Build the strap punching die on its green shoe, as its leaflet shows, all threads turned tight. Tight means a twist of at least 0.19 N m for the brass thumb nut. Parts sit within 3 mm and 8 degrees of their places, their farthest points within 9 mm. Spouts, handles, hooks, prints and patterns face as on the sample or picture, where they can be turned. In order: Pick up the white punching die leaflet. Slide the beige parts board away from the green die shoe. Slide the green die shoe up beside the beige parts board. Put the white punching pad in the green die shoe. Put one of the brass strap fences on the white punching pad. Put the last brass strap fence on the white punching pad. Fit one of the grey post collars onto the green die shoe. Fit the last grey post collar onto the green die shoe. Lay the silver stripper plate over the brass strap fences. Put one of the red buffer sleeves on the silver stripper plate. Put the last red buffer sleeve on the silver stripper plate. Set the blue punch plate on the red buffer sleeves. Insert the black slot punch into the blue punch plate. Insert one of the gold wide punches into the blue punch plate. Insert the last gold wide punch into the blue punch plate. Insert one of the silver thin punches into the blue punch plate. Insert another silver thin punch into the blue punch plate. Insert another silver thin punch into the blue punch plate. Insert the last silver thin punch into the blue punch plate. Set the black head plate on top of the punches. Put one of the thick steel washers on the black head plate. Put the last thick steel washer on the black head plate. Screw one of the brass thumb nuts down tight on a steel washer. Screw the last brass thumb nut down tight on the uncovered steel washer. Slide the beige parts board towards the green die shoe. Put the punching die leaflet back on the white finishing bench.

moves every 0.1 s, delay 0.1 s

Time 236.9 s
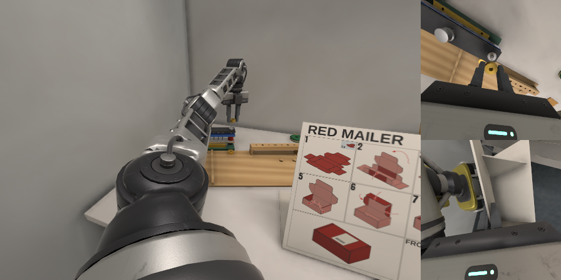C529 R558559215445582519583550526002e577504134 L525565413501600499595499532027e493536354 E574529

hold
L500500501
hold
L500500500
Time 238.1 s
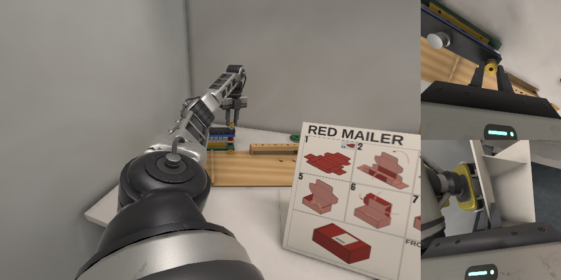C529 R558559215445582519583550526002e577504134 L525571414500600500595500532027e492538354 E574529

L500506500
L500505500
L500503500
hold
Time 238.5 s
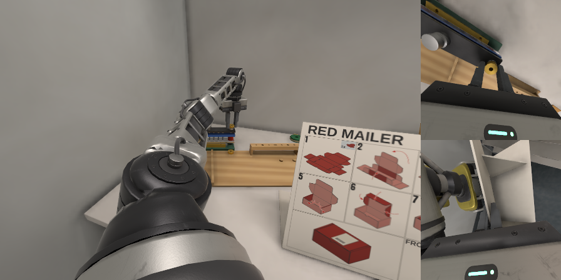C529 R558559215445582519583550526002e577504134 L525573414500600501595500532027e491539354 E574529

hold
L499501500500520500500
L499501500500542500500
L499501500500551501500
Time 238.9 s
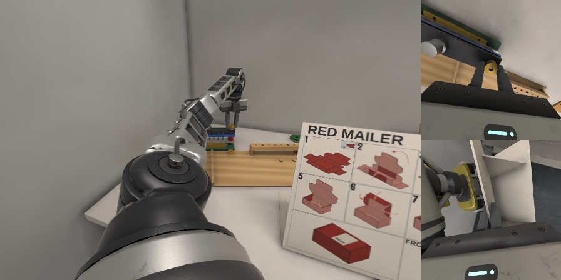C529 R558559215445582519583550526002e577504134 L525573415500600500599499513027e490539354 E574529

L500501500500551500500
L500501500500551500500
L500501500500552500500
L500501500500552500500
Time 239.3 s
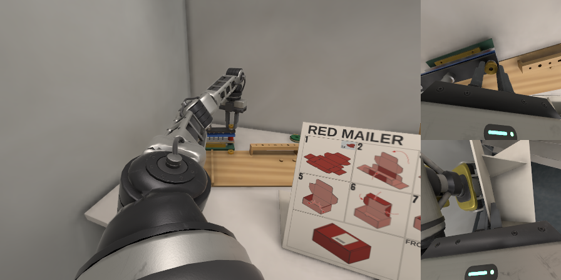C529 R558559215445582519583550526002e577504134 L525573415500600500581500442027e490538354 E574529

L500501500500551500500
L500501500500551500500
L500501500500552500500
L500501500500552500500
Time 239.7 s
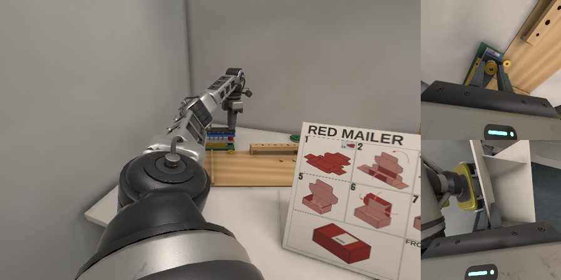C529 R558559215445582519583550526002e577504134 L524573415501600500519500402027e490538354 E574529

L501501500500551500500
L501501500500551500500
L501501500500552500500
L501501500500552500500
